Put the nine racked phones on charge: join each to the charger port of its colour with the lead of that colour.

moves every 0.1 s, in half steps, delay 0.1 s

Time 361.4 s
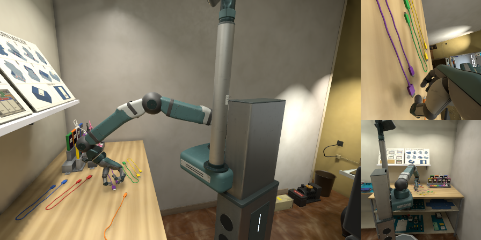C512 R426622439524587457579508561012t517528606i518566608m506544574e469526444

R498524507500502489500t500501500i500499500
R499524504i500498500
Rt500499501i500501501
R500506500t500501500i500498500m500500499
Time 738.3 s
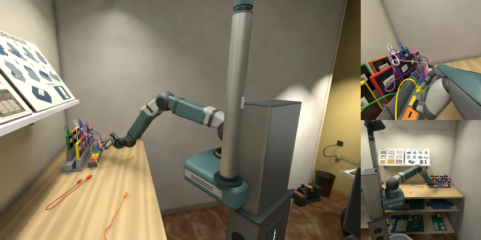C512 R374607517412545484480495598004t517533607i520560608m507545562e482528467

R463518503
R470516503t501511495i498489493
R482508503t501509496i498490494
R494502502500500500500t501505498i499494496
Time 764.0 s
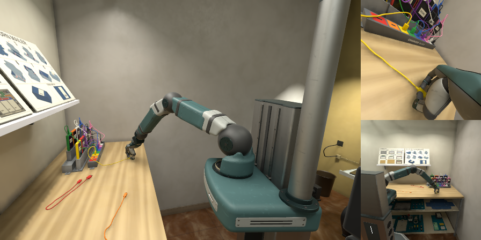C512 R421628526499600503431497572001t518535605i518559607m506544564e492523455

hold
R500500500
hold
Ri500496499
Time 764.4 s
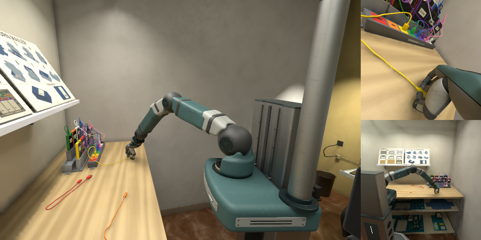C512 R421628526499600503431497572001t518535606i518559607m506545563e492523455

hold
hold
R500504500t501507497i502493497m500500501
Rt501512494i502489494
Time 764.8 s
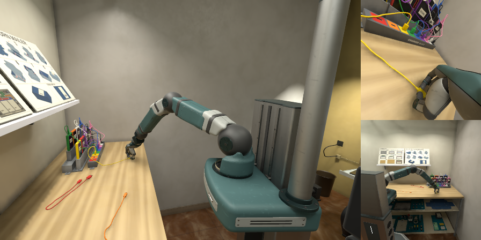C512 R421627526499600503431497572001t518535606i518558608m506545563e492523455

Rt502514493i503488493
R499506498i502487493m500500499
hold
hold
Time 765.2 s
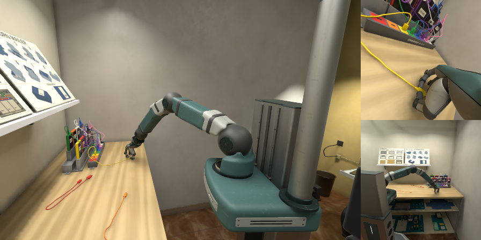C512 R421627526499600503431497572000t517536606i527557607m506545563e492523455

Rt503514492
hold
Rt503512493i493490493
R502502499t503509495i493492495
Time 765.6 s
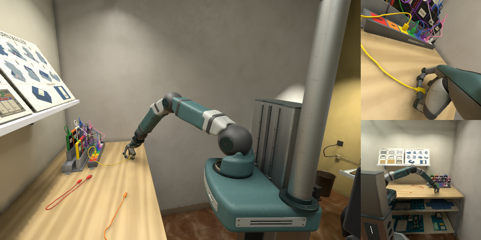C512 R421627526499600503431497572000t517536606i527557607m506545563e492523455

Rt503507496i494493495
R501500502t503506497i499494497
Rt502505498i500496498
R500500500t501504498i501497499
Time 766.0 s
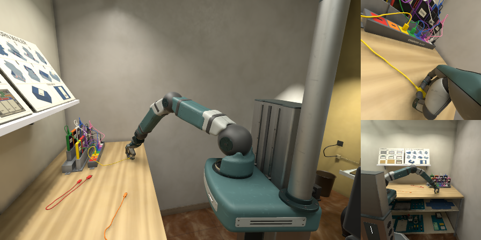C512 R421627526499600503431497572001t519535606i518558607m506545563e492523455

hold
Rt500503499i500498499m500500501
Rm500500502
hold
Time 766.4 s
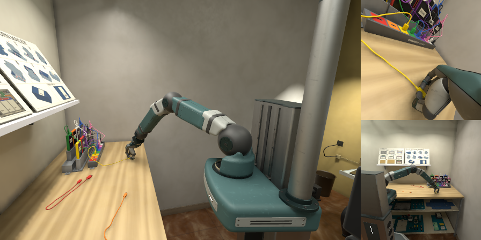C512 R421627526499600503431497572001t519535606i519558608m506545563e492523455

Rm500500502
Rm500500502
R500502500t500506497i501495497
Rt500509496i501492496m500500499
hold
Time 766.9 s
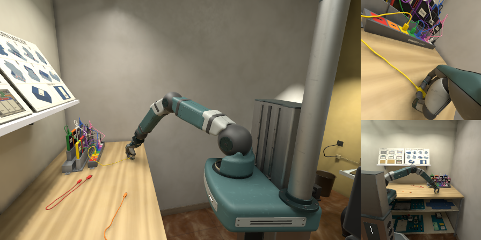C512 R421627526499600503431497572001t519535606i518558607m506544566e492523455

Rm500500498
Rm500500498
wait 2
R500480500
R500456500501502502500t501509495i502491495
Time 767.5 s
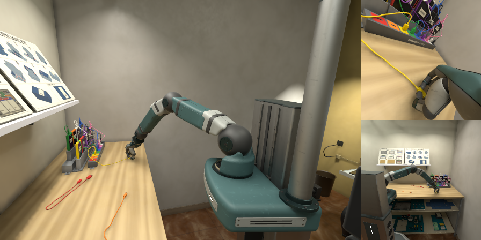C512 R421627526499600503431497572001t518536606i518558607m506545563e492523455

R496436495500506506500
R490430489500510513500
R482438479500518525500
R478450472499524534500
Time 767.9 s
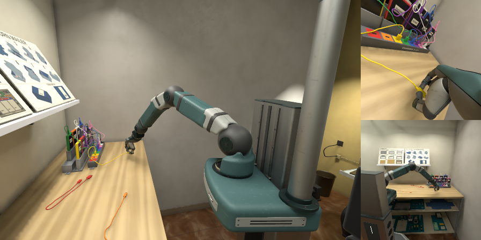C512 R420614525492600503435492576001t519536606i519558608m506545563e495511450

R476456466497526541500
R473458465494526546500
R473460463493524549500
R473460463491522549500
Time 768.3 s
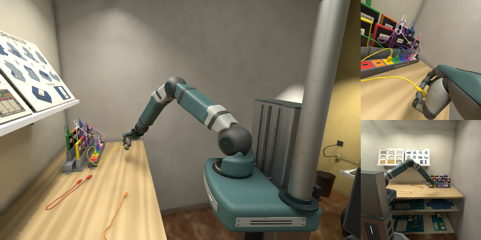C512 R414605518466594505453479586001t519536606i519558608m506545563e496505446

R472460461489520550500
R472462461488516551500
R472464461486514551500
R474466460484512552500
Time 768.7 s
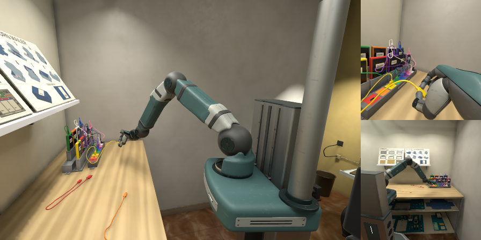C512 R406595509431572506478472594001t519536606i519558608m506545563e495501442

R474466460484508552500
R474466460484506552500
R474466460482504553500
R472466461479500551500
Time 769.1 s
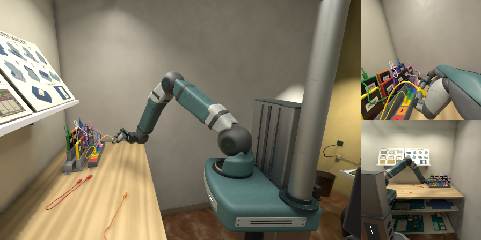C512 R400586501409541503494479598001t519536606i519558608m506545563e491502439

R463466460481496549500
R453468461482494546500
R444474464484490535500
R437480470491490522500
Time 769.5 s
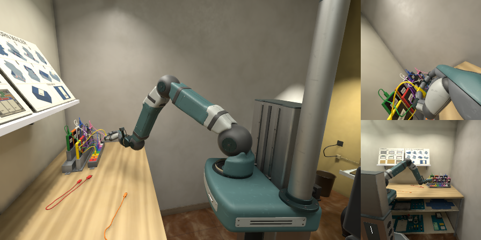C512 R391577492400508496496492600001t519536606i519558608m506545563e486507437

R435486476495492510500
R439490481499492503500
R448492484500494500500
R458494487500494500500
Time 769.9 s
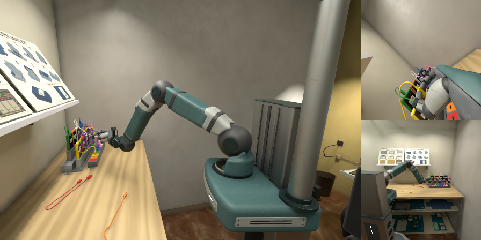C512 R378574487401501490490495599001t519536606i519558608m506545563e481512434

R476498491
hold
Rt499509495
hold
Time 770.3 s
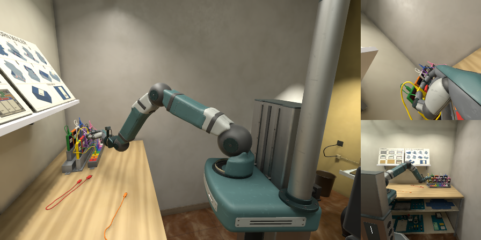C512 R373574486401501488488495599001t519536606i519558608m506545563e480513434

hold
hold
hold
hold
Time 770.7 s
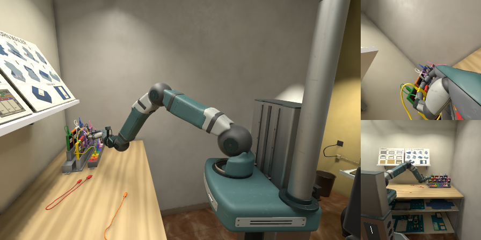C512 R373574486401501488488495599001t517536606i519559608m506545563e480513434

R480508504496500501500
R463516510490498501500
R455522511488498502500
R455520511488498502500
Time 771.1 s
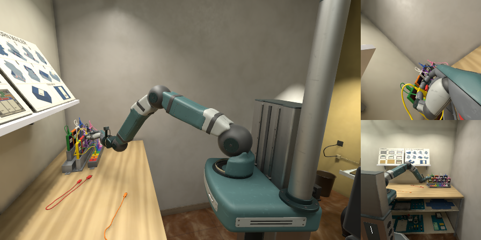C512 R369575487401500487487498599001t517536606i519559608m506545563e479517434

R460518507492498501500
R464514506494498500500
R470510504
R475506502
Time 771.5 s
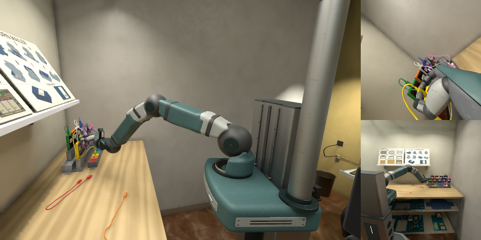C512 R359579488401498486485505599001t517536606i519559608m506545563e475527434

R481504506500500500500
R485502513
R492500520
R494498521500502500500
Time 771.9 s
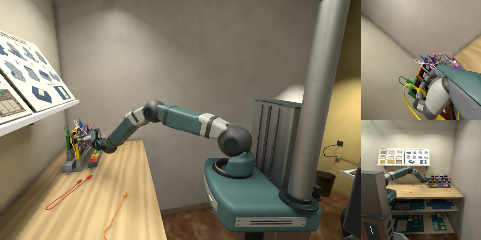C512 R355580490401498485485505599001t517536606i519559608m506545563e474532435

R495500523500502500500
R496502520500502500500t502509496
R499498511
R504494499
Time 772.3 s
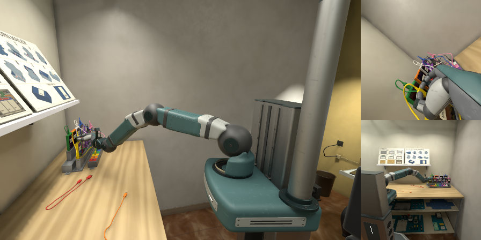C512 R354580494401498487487505599001t517536606i519559608m506545563e474535436

R504496488
R504498482500498500500
R504498486
hold
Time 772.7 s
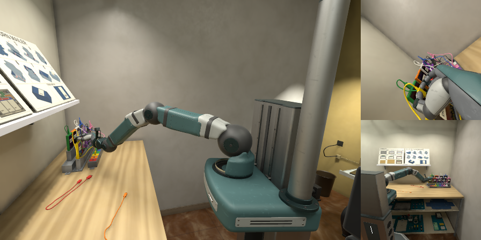C512 R355580492401498486486505599001t517536606i519558608m506545563e474532435

R500500500
hold
hold
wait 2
R511500488
